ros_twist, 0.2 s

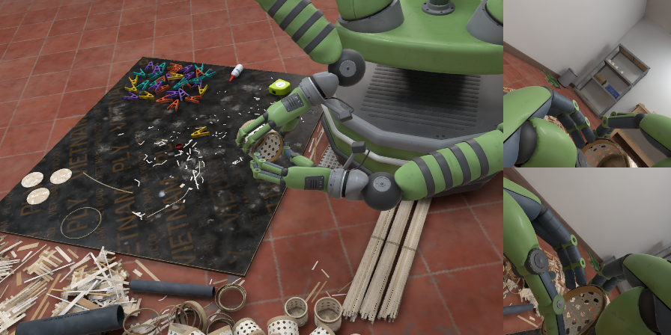R 578 -305 408, 3 -52 -85, 79 -51 34, 85, tips 16 -8 146, 23 91 144, 5 92 144. L 610 -268 417, -57 -81 -12, -79 59 -17, 61, tips 15 -3 145, 23 -78 144, 6 -79 144. Camera 1305 39 1101, -64 -34 -69, -37 92 -11

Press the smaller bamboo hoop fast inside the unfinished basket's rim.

right_twist: {linear: {x: 0.003, y: 0.000, z: 0.067}, angular: {x: -0.42, y: 0.41, z: 0.11}}
right_gripper: {position: 0.069}
right_thumb: {thumb_x: 0.000, thumb_y: 0.000, thumb_z: 0.000}
right_index: {index_x: 0.000, index_y: 0.000, index_z: 0.000}
right_middle: {middle_x: 0.000, middle_y: 0.000, middle_z: 0.000}
left_twist: {linear: {x: -0.002, y: 0.006, z: 0.040}, angular: {x: -0.41, y: 0.38, z: 0.17}}
left_gripper: {position: 0.061}
left_thumb: {thumb_x: 0.000, thumb_y: 0.000, thumb_z: 0.000}
left_index: {index_x: 0.000, index_y: 0.000, index_z: 0.000}
left_middle: {middle_x: 0.000, middle_y: 0.000, middle_z: 0.000}
